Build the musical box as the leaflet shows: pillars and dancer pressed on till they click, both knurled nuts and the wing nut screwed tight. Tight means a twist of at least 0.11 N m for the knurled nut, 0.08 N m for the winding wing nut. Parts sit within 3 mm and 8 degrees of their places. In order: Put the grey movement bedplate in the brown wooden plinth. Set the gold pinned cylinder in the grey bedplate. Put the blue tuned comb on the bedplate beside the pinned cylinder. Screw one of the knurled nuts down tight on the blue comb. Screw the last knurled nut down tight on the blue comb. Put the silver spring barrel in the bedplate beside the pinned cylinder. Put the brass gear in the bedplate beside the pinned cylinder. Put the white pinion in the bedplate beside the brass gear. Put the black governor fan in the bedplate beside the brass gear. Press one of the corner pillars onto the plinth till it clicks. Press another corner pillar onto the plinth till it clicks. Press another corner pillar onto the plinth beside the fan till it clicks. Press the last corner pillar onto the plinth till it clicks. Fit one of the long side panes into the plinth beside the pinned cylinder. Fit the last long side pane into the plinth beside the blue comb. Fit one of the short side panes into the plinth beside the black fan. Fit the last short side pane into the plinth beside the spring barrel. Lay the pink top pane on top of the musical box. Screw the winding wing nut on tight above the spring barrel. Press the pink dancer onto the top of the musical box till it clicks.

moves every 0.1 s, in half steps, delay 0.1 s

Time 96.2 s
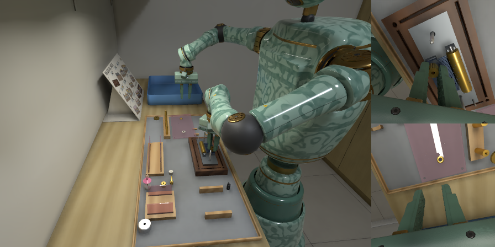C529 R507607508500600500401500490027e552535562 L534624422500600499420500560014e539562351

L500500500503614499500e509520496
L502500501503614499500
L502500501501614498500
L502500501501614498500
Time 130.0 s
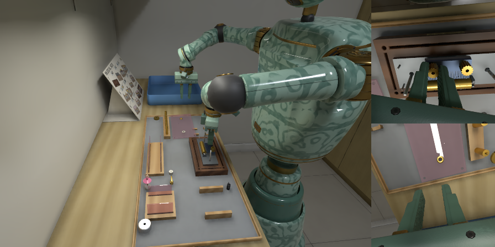C529 R507607508500600500401500490027e552535562 L533624433499600500470500404015e530544366

L501500498498614499500
L501500498498616499500e504524493
L501500498500614500500
L500500500500614500500
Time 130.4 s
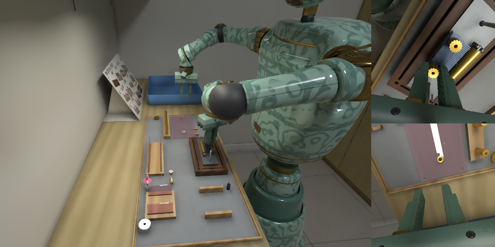C529 R507607508500600500401500490027e552535562 L533624433499600500408499460015e531548364

L500500500500616500500
L500500500500614500500
L500500500500614500500
L500500500500614500500
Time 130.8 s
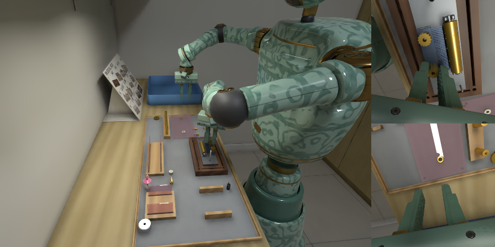C529 R507607508500600500401500490027e552535562 L533624433499600500410499543015e532551363

L500500500500614500500
L500500500500614500500
L500500500500614500500e507522495
L502500501500614500500
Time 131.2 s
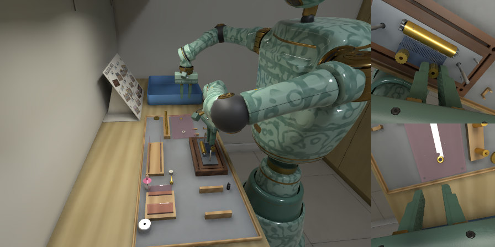C529 R507607508500600500401500490027e552535562 L533624433499600500474500597015e533554363

L502500501500614500500
L502500501500614500500
L502500501500614500500
L502500501501614498500
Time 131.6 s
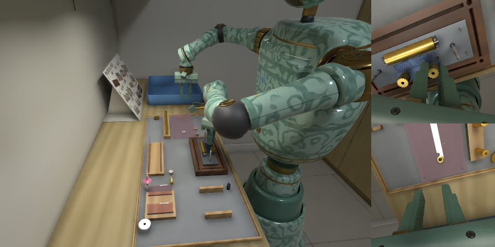C529 R507607508500600500401500490027e552535562 L533624433499600500556500583015e534558362

L502500501501602498500
L502500501500562500500
hold
hold
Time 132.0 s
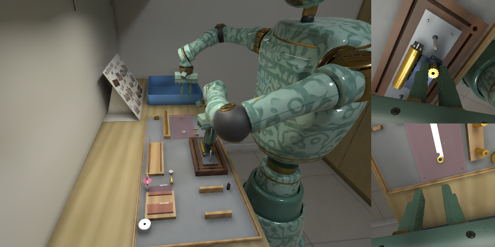C529 R507607508500600500401500490027e552535562 L533624433500600500593500537015e535560362

L502500501500500500510
hold
hold
hold
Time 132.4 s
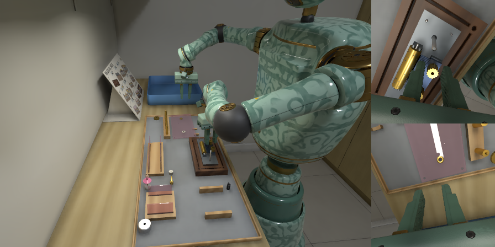C529 R507607508500600500401500490027e552535562 L533624433500600500593500537025e535561362

L501498498
L501498498502470501500
L500498500502424501500e501496498
L500500500500394500500
L500500500500388500500
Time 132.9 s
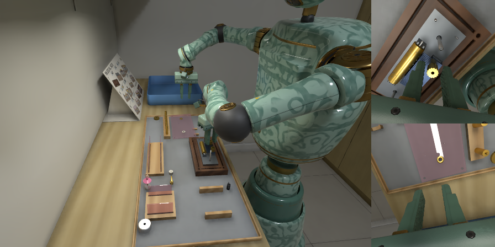C529 R507607508500600500401500490027e552535562 L533624433499600501580500561025e535560361

L500500500500386500500
L500498500500388500500
L501498498500386500500
L501498498499384502500e496486504
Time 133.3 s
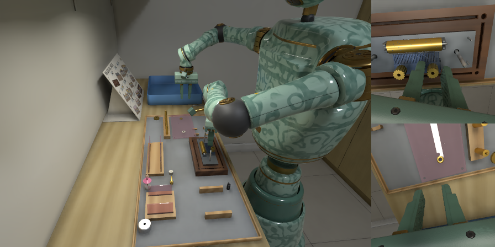C529 R507607508500600500401500490027e552535562 L533624433499600501508499600025e534557362

L501500498500386500500
L500500500500384500500
L500498500500386500500
L500498500500386500500
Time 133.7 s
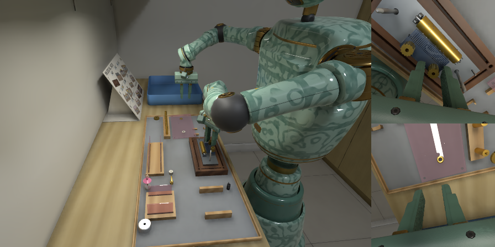C529 R507607508500600500401500490027e552535562 L533624433499600500429499571025e533553363

L502498501500386500500
L503500499500386500500
L500500500500386500500e496488504
L500500500500388500500
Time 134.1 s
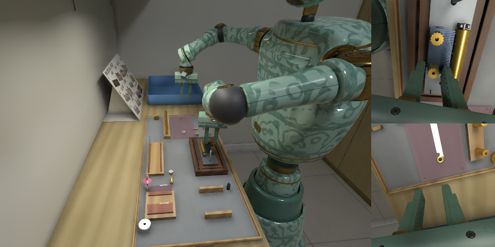C529 R507607508500600500401500490027e552535562 L533624433499600500400499492025e532549364

L501498498500386500500
L503498499500384500500
L502500501500386500500
L500498500500388500500
